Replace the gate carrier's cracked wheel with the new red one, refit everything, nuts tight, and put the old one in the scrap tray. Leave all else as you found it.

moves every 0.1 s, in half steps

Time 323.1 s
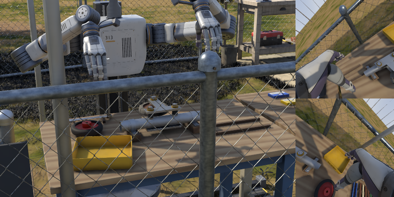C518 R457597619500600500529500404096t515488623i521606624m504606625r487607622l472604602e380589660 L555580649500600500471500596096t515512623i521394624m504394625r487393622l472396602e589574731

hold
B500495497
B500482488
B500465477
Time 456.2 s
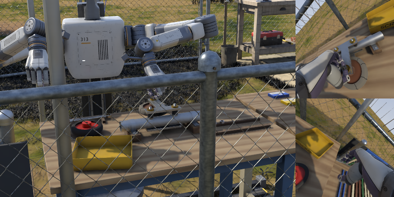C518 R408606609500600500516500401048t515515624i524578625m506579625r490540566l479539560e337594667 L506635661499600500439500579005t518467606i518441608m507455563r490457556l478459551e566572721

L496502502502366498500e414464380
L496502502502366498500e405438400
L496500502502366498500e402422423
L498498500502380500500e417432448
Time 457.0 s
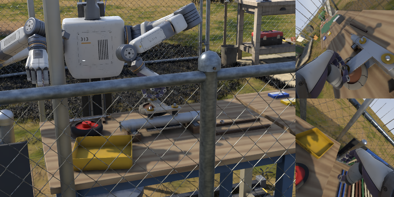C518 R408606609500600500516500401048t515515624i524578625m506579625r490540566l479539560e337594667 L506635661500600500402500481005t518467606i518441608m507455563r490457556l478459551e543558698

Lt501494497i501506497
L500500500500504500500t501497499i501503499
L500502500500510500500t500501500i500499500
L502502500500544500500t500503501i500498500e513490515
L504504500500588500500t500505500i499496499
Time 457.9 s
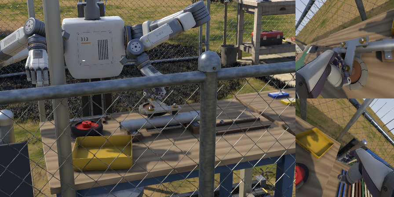C518 R408606609500600500516500401048t515515624i524578625m506579625r490540566l479539560e337594667 L506636661500600500426500567012t518472607i518435607m507455563r490457556l478459551e557557713

L500500498500628500500r500501505l501503504e582536620
L502500498500620502500t499500500m500500506r500501503l500501505
L500498498498608502500m500500506r500502504e549536598
L502498496498594502500l500500503
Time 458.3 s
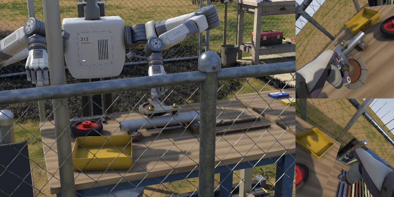C518 R408606609500600500516500401048t515515624i524578625m506579625r490540566l479539560e337594667 L506636661501600501498499600011t517471607i518434608m507456571r490459562l478461557e570564734

L500500496498584502500
L500500496500578502500r500500502l501500502
L500500496500578502500e511534513
L500498496498578500500r500499501e510548502
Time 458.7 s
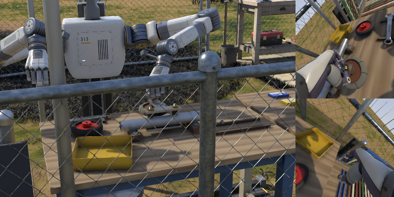C518 R408606609500600500516500401048t515515624i524578625m506579625r490540566l479539560e337594667 L506636660500600500544499590011t517471607i518434608m507456574r490461565l479461559e573568740

L500500498498578500500e510556494
L500500498500584500500e503554476
L500502500500594500500e494548456
L498500500500606500500
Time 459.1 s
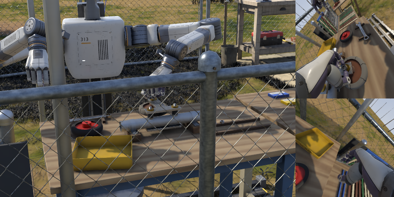C518 R408606609500600500516500401048t515515624i524578625m506579625r490540566l479539560e337595667 L506636660500600500583500555011t517472607i518434608m507456574r490460566l479461560e573579736

L496500500500618500500
L494500498500626500500
L494500500500634500500e449508390
L496500500500634500500
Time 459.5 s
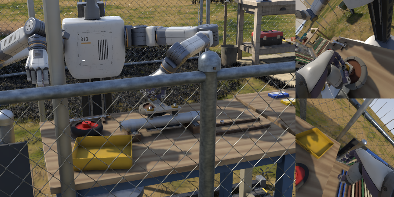C518 R408606609500600500516500401048t515515624i524578625m506579625r490540566l479539560e337594667 L505636660500600500595500470011t517472607i518434608m507456574r490460566l479461560e567582719

L498500502500634500500e435496399
L498502502500632498500
L498502502500634496500e432476421
L498502502500632496500e433444437
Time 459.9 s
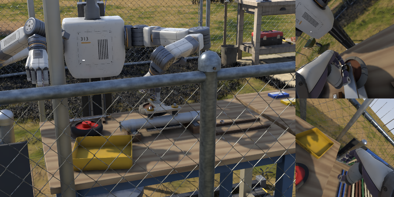C518 R408606609500600500516500401048t515515624i524578625m506579625r490540566l479539560e337594667 L505636660499600499547500412011t517472607i518434608m507456574r490460566l479461560e555581702

L502498502500632496500e436422451
L502498504500624498500e446426469
L502498504500586498500
hold
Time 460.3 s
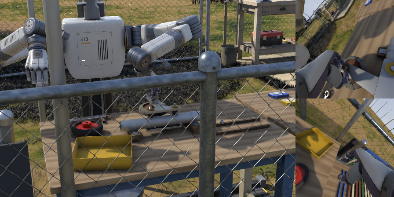C518 R408606609500600500516500401048t515515624i524578625m506579625r490540566l479539560e337595667 L505636661500600500461500408011t517472607i518434608m507456574r490460566l479461560e545569695

hold
hold
hold
L498500500500498500500t500495500i500505500
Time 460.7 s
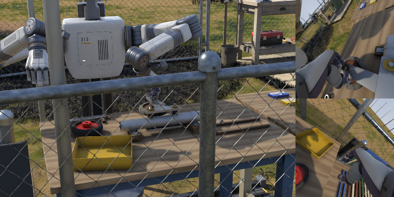C518 R408606608500600500516500401048t515515624i524578625m506579625r490540566l479539560e337595667 L505636661500600500458500409011t517472607i518434608m507456574r490460566l479461560e545569695

L500500500500496500500
L500500498500494500500
Lt500502499i500505500
L500500500500492500500t500501499i500501499
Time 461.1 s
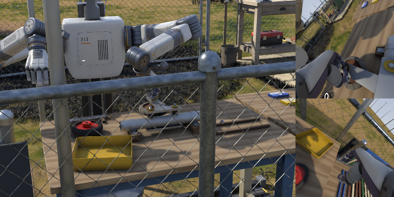C518 R408606609500600500516500401048t515515624i524578625m506579625r490540566l479539560e337595667 L505636661500600500460500408006t517468607i518438608m507456574r490460566l479461560e545569695

L500500500500482500500t501498498i501504498m500500499r500500499l500500499e504498504
L500500498500442500500t501494498i501506497m500500497r500500497l500500497
L500500496500402500500i501506497e529506525
L502500496500374500500t501494498i501507497m500500497r500500497
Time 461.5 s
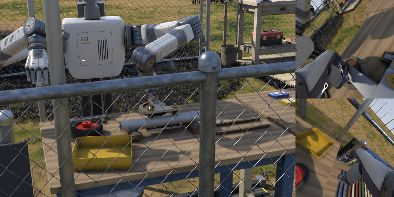C518 R408606609500600500516500401048t515515624i524578625m506579625r490540566l479539560e337594667 L505636661500600500483500401005t517468606i518440607m507456572r491460564l479461558e547570697

L502500496500368500500i501507497m500500497r500500497l501499498e555506553
L502500498500366502500m500500497l501499498
L502500498498370502500m500500497r500500497l501499498e566500581
L504500498498366502500m500500497r499500497l500500498
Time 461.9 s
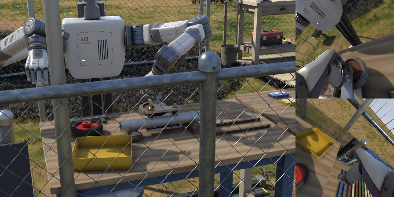C518 R408606609500600500516500401048t515515624i524578625m506579625r490540566l479539560e337594667 L505636660500600500572500431004t517467606i518440607m507456568r491460560l479460555e558571708

L504500498500368500500e561496599
L504500500500368500500m500500497r500499498l500500498
L504500500498372500500e545488604
L504500500498384502500
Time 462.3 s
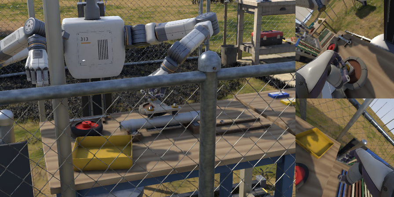C518 R408606609500600500516500401048t515515624i524578625m506579625r490540566l479539560e337594667 L506636660501600501599499512004t518467606i518440607m507456564r490459558l479460553e569570727

L502500502498402502500m500499498r499499499l500499498
L502500502498410500500e509472554
L502500502498418500500
L502500502498424500500r500499499e501478528
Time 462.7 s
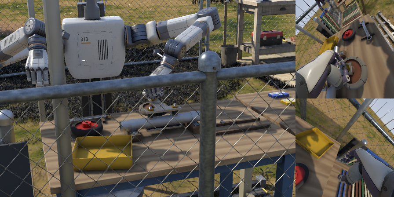C518 R408606609500600500516500401048t515515624i524578625m506579625r490540566l479539560e337595667 L506635660500600500574500567004t518467606i518440607m507455562r490458557l478459551e571565738

L500500502500428500500e507506516
L500502502502426500500e508526502
L502502502500420500500e508538492
L500500502500412500500e505540476
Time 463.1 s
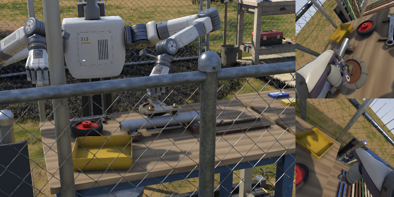C518 R408606609500600500517500401048t515515624i524578625m506579625r490540566l479539560e337594667 L506635660500600501541499591004t517467606i518440607m507455562r490458556l478459551e572568739

L500500502500404500500e496542452
L500500502500392500500
L500500502500382500500
L498500502500372498500
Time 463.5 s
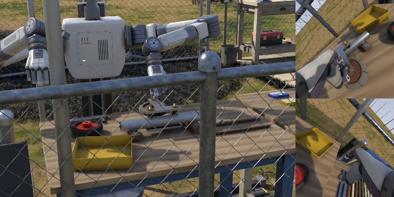C518 R408606609500600500516500401048t515515624i524578625m506579625r490540566l479539560e337595667 L506635661499600500467500595005t518467606i518440607m507455562r490458556l478459551e569572727

L498502502502366498500e424472370
L498500502502364498500e412468378
L496500502502368498500e405444401
L498500502502368498500e404432423
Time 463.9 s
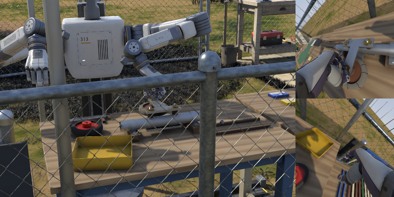C518 R408606609500600500516500401048t515515624i524578625m506579625r490540566l479539560e337594667 L506635661499600499407500536005t517467606i518440607m507455562r490458556l478459551e554566705

L498500500502380498500e419438446
L498500500502422500500
hold
L500500500502494502500
